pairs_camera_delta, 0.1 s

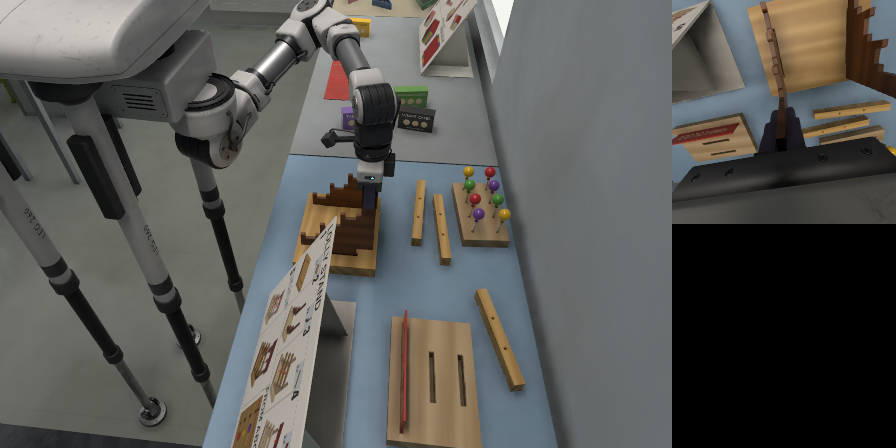R 68 -48 959, 1 70 71, 11 -71 70, 8. Base. Camera 856, -1 -70 -71

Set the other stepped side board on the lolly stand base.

position x=+0 y=+4 z=+4 rotation rx=+0.2 ry=+0.4 rz=+0.0 grip=-8 | base forward=+0 left=+0 turn_left=+0.0
